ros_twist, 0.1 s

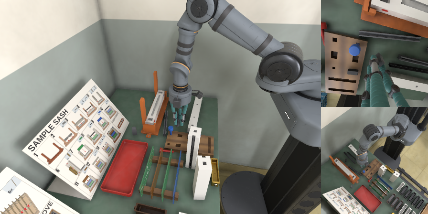R 510 -70 820, 0 0 -100, 80 -60 0, 20. Base. Camera 478 600 1468, 14 -76 -64, -99 -15 -3

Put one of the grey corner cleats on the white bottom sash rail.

twist: {linear: {x: 0.054, y: 0.004, z: 0.123}, angular: {x: -0.01, y: -0.03, z: 0.26}}
gripper: {position: 0.016}
cmd_vel: {linear: {x: 0.000, y: 0.000}, angular: {z: 0.00}}
